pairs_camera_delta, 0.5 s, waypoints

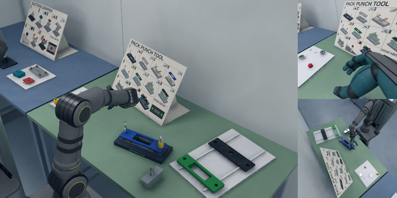R -157 28 1493, -67 45 59, 47 -37 80, 38, tips 13 14 104, 20 64 106, 6 64 105. Base. Camera 1013, -1 -83 -56

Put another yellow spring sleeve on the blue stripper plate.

position x=-175 y=-35 z=+121 rotation rx=+2.4 ry=+2.7 rz=-3.2 grip=+1 thumb thumb_x=+0 thumb_y=+0 thumb_z=+0 index index_x=+0 index_y=+0 index_z=+0 middle middle_x=+0 middle_y=+0 middle_z=+0 | base forward=+0 left=+0 turn_left=+0.0
